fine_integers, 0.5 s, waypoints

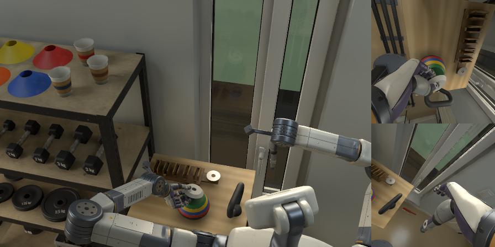R 449 50 390, 0 0 -100, 100 0 0, 96, tips 15 -12 123, 21 106 124, 4 106 125, -13 107 122, -28 104 102. L 427 354 139, 64 -69 -32, 12 -33 94, 5, tips 17 -37 124, 21 -58 126, 3 -56 125, -12 -54 121, -27 -54 109. Base. Camera -564 80 1408, 72 20 -67, 24 -97 -3
44877,5041,39034,-22216,-22212,-3,9600,1496,-1194,12309,2110,10563,12425,395,10616,12531,-1254,10666,12163,-2813,10435,10223,42726,35356,13861,18548,5836,5959,495,1679,-3693,12372,2086,-5794,12568,344,-5580,12487,-1230,-5368,12138,-2712,-5386,10911,0,0,0

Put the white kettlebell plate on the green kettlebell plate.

44843,5022,39047,-22218,-22208,-10,9600,1493,-1193,12310,2112,10562,12425,393,10616,12531,-1256,10666,12164,-2815,10435,10224,42747,35357,12391,18593,5775,6002,0,1579,-7692,10072,1914,-2990,11160,431,-4308,11806,-1160,-4859,11911,-2706,-5383,10912,4,56,5
